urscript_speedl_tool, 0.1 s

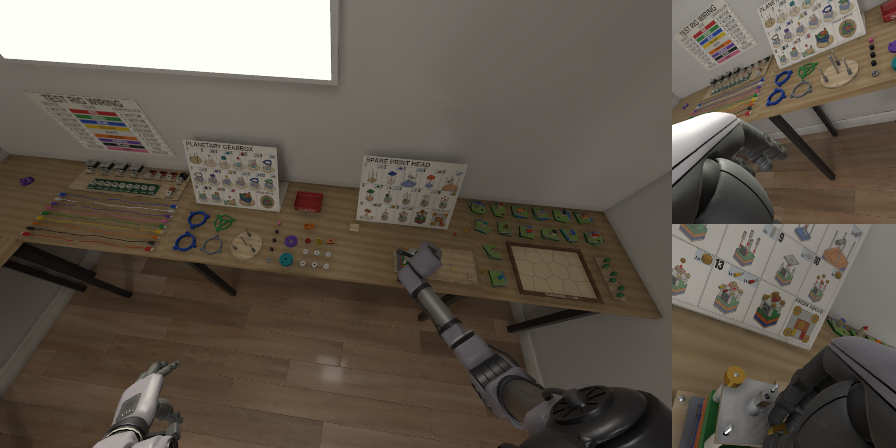R 316 858 377, 0 100 0, 58 -1 81, 7, tips 16 37 124, 21 58 125, 5 60 125, -12 43 56, -28 40 51. L -381 690 -34, 0 100 0, 47 0 -88, 96, tips 15 12 123, 26 -105 124, 5 -106 125, -16 -106 122, -40 -102 103. Base. Head -28 58. Camera 961, 0 85 53, 100 0 0

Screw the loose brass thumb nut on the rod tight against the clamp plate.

speedl(in_tool([0.006, -0.001, 0.002, -0.01, 0.00, 0.32]), a=5) # right
rq_move(255) # right
set_thumb([0.000, 0.000, 0.000]) # right
set_index([0.000, 0.000, 0.000]) # right
set_middle([0.000, 0.000, 0.000]) # right
set_ring([0.000, 0.000, 0.000]) # right
set_little([0.000, 0.000, 0.000]) # right
speedl(in_tool([0.000, 0.000, 0.000, 0.00, 0.00, 0.00]), a=5) # left
rq_move(0) # left
set_thumb([0.000, 0.000, 0.000]) # left
set_index([0.000, 0.000, 0.000]) # left
set_middle([0.000, 0.000, 0.000]) # left
set_ring([0.000, 0.000, 0.000]) # left
set_little([0.000, 0.000, 0.000]) # left
set_base([0.000, 0.000, 0.00])
set_head([0.00, 0.00])
